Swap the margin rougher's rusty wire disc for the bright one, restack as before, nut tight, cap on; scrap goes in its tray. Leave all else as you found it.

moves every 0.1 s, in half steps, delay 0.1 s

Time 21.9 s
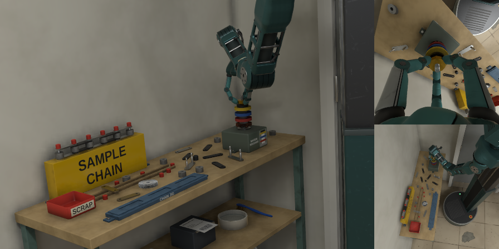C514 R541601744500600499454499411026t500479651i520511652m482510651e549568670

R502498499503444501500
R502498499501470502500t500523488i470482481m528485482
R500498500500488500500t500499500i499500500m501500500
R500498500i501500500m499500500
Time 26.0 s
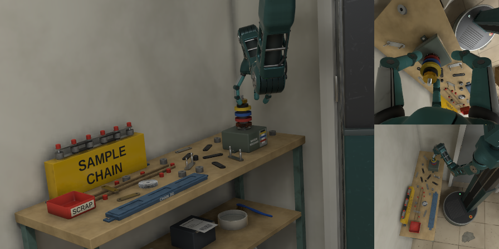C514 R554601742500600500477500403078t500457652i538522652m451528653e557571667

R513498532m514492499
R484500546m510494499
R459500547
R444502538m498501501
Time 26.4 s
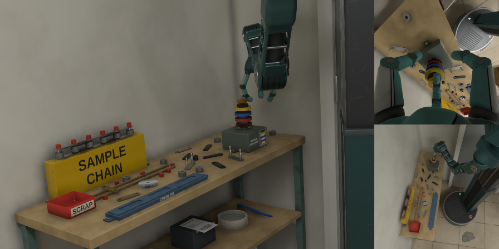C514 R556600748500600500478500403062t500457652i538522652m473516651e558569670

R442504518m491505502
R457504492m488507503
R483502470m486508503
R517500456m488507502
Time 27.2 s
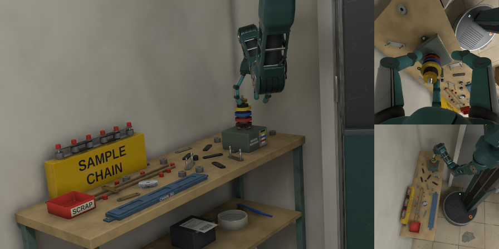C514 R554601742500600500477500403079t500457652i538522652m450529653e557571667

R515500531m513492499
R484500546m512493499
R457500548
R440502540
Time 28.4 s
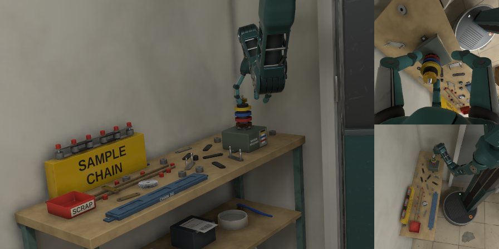C514 R554600742500600500477500403079t500457652i538522652m450529653e557571667

R513500532m513493500
R484498546m511494499
R458498550m506496499
R440502543
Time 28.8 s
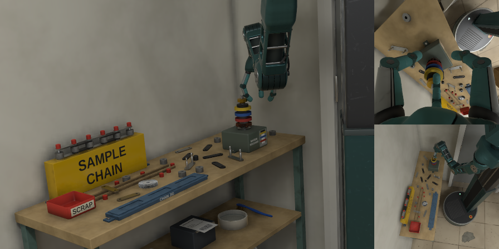C514 R556600749500600500478500403061t500457652i538522652m473515650e557568672

R440504521m491505502
R455506493m487507503
R475502480m486508503
R493498485m490506502
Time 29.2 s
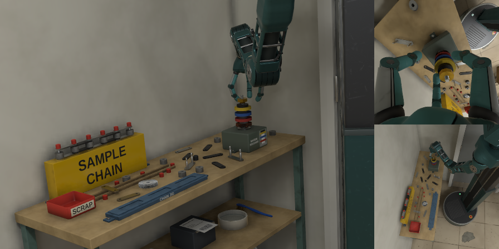C514 R546601751500600499477499403067t500457652i538522652m466520652e554566674

Rm497502500
Rm501499500
hold
Rm502499500
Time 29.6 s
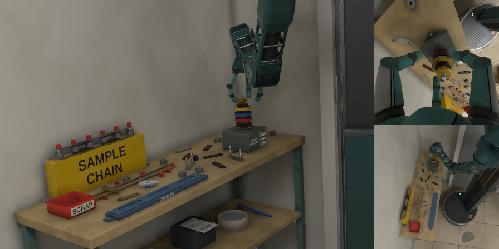C514 R546600750500600500477500403071t500457652i538522652m461523653e553567673

hold
R499498498
hold
R500500500
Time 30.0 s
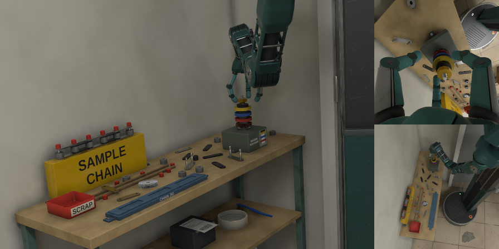C514 R546600750500600500477500403070t500457652i538522652m462522653e553567673

hold
hold
R515500479
R534500460
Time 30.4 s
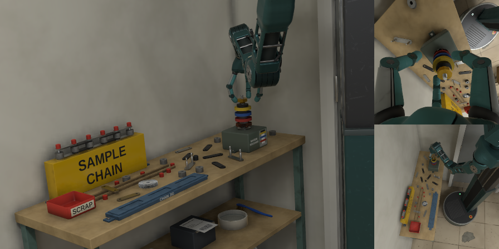C514 R546600750500600500477500403070t500457652i538522652m462522653e553567673

R551500458
R559500470m509495499
R552500496m514492499
R533500522m516491498
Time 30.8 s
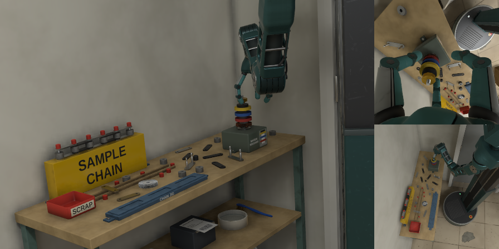C514 R556600742500600500477500403074t500457652i538522652m457525653e558571667

R500502540m512493498
R470500550m508495498
R448500541m501499500
R441502526m495503502
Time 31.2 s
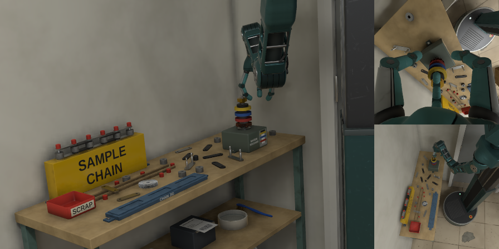C514 R555600750500600500477500403061t500457652i538522652m474515649e557568672

R451504501m490506503
R471502481m489507503
R504498465m492505502
R533498458m494503501
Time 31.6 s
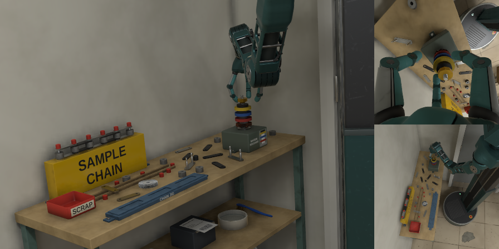C514 R547600749500600500477500403071t500457652i538522652m461523653e554568671

R552500462
R558502472m507496499
R550500497m512493499
R528498522m513492499
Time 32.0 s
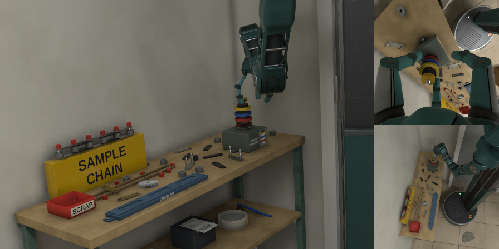C514 R557600742500600500478500403073t500457652i538522652m459524653e558571667

R497500540
R470502545
R448502538m497502501
R440504524m491505502
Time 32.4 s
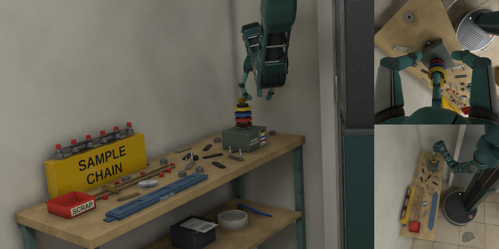C514 R555599750500600500477500403062t500457652i538522652m473516650e557568672

R449506502m487507503
R467504481t500503500i498499500m499501502
R477498472t500508500i493496500
R482498471t500512500i490494500m510494500
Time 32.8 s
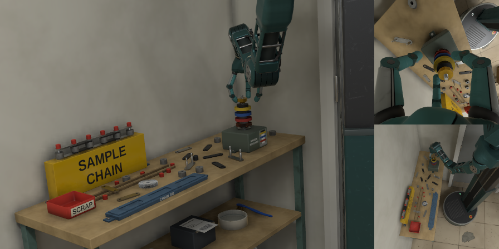C514 R545600750500600500477500403065t500459652i537521652m466519653e553567673

R481500474t500507500i491495500m505497500
R483500480t500505500i496498500m499501499
R486500485t500501500m502499499
R492500491t500505499i495497499m507496498
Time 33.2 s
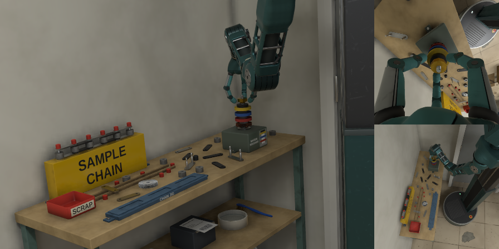C514 R542600745500600500477500403048t500469652i528516652m471517652e551569669

R497500495t500501500i499499500m501499500
Rt500502500i498499500m501499500
Rt500499501i501500501m499501501
Rt500502500i499499500m501499500
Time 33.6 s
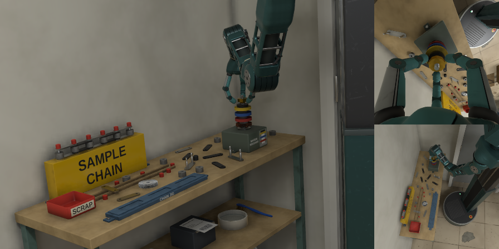C514 R541600744500600500477500403042t500471652i525515652m474515652e551569668

Rt500505500i496498500m503498500
Rm504498500
Rt500505500i496498500
Rt500505500i496498500m503498500
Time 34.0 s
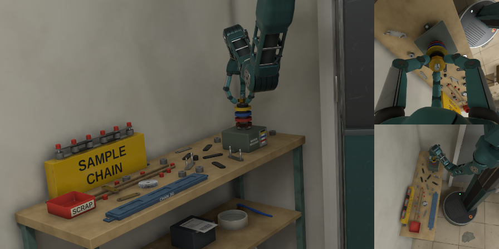C514 R541600744500600500477500403035t500475652i523513652m477513652e551569668

Rt500499500i501500500m504498500
Rt500499500
Rm504498500
Rt500505499i495497499m503498499
Rt500508497i490494496m507496496
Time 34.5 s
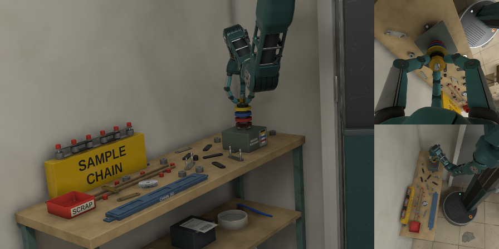C514 R541600744500600500477500403031t500476653i523513653m481511652e551569668

Rt500508497m507496496
Rt500509497i490494496m509495496
Rt500509496i488493495m510494495
hold
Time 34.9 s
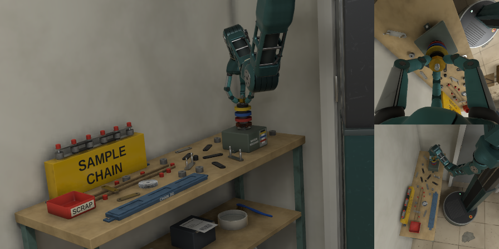C514 R541600744500600500477500403029t500478652i521512652m481511652e551569668

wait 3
R502498499
hold
R503498498
hold
Rt500510496i487493494
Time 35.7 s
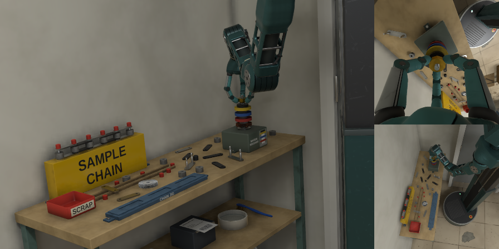C514 R541600744500600500477500403029t500478652i521512652m482511651e551569668

R502496499t500512495i485492493m513493494
R502486499t500513495i483491492m514492493
R502476499i483491492
R502468499t500509497i488494495m509495496
R501464497t500510496i486493494m511494495
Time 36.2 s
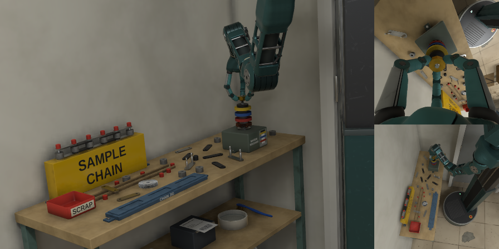C514 R541597744500600500477500403028t500478652i521512652m482511651e551568670

R501470497t500509496i488494495m509495496
R502482499i488494495
R500492500i487494495
R500496500i487494494
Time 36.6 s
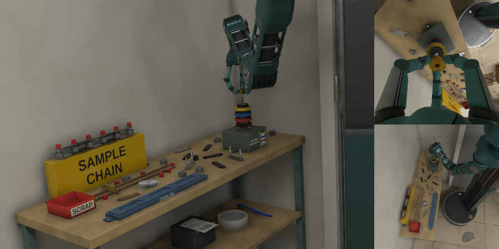C514 R541592744500600500477500403029t500478652i521512652m482511651e550567671

Rt500510496i485493493m511494495
Rt500512495i484492492m512493494
Rt500513494i482492491m514492493
Ri482492491
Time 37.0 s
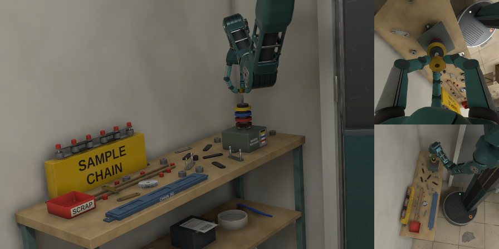C514 R541591744500600500477500403028t500478652i521512652m482511651e550567672

Ri482492492
Ri482492492
Ri482492492
R492494498i482492492
R482490497i482492492
R461506499i482492492
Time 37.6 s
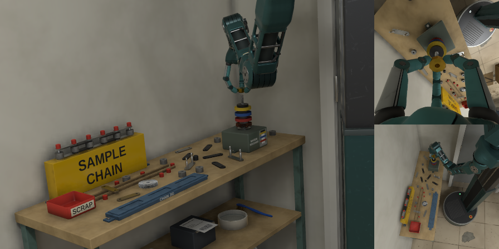C514 R540590744500600500477500403028t500478652i521512652m482511651e550567672

R441530500500498500500t500512495i482492492
R425554498i482492491
R418570498i481492492
R417578496501498502500i481492492
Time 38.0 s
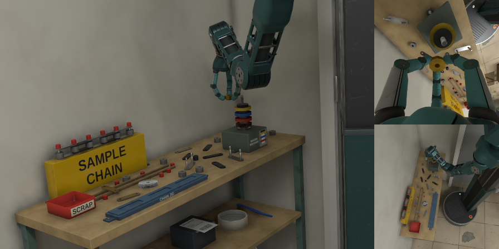C514 R527599744500600500478500402028t500478652i521512652m482511651e545567670

R420578497i481492491
R422580497500498500500i481492491
R422580497i481492491
R430580497501498502500i481493491
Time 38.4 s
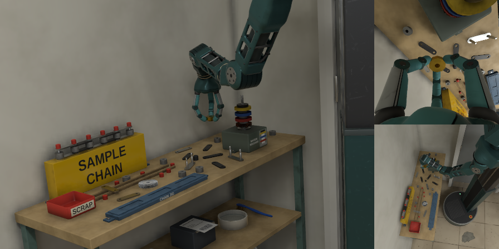C514 R509616743501600499480499402028t500478652i521512652m482511651e538566669

R438578499i481493491
R452572500i481493491m513493494
R467566500i481493491m513493494
R486554500i481493491m514493494
